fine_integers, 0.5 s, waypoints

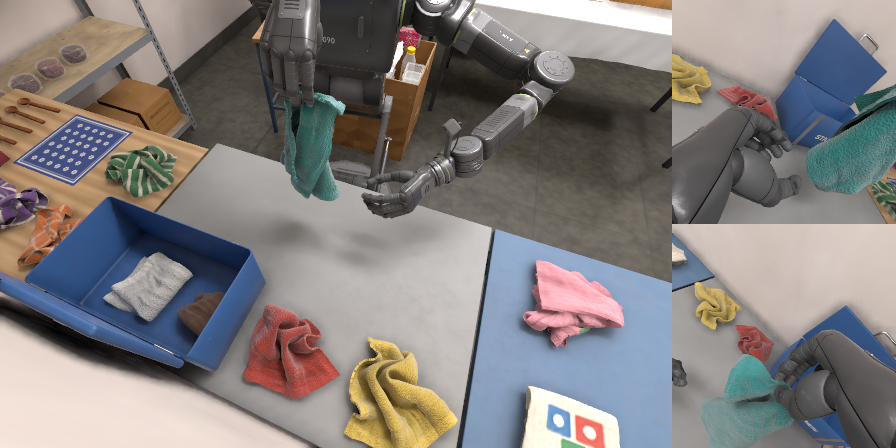R 547 53 1208, 0 1 -100, 100 8 0, 1, tips 13 42 122, 21 57 125, 4 59 126, -13 52 122, -28 54 109. L 518 171 966, -1 -95 -31, -100 0 0, 29, tips 15 -24 125, 21 -69 126, 4 -69 126, -13 -70 122, -28 -72 109. Base. Camera 969 207 1514, -53 -14 -84, -25 97 0
54727,5258,120820,-21266,-23078,-64,93,1264,4209,12233,2052,5736,12545,406,5869,12572,-1293,5236,12202,-2804,5355,10948,51812,17062,96618,14357,-14380,10365,2950,1478,-2445,12472,2127,-6891,12584,403,-6899,12557,-1274,-6962,12180,-2771,-7179,10900,0,0,0

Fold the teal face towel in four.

54727,5260,120832,-21276,-23070,-62,0,1766,6200,11348,1983,4318,11977,452,4956,12164,-1282,5255,12173,-2797,5352,10949,51812,17062,96617,14357,-14381,10364,2952,1489,-2422,12475,2148,-6934,12600,406,-6898,12554,-1271,-6968,12177,-2770,-7196,10900,2,-1,1
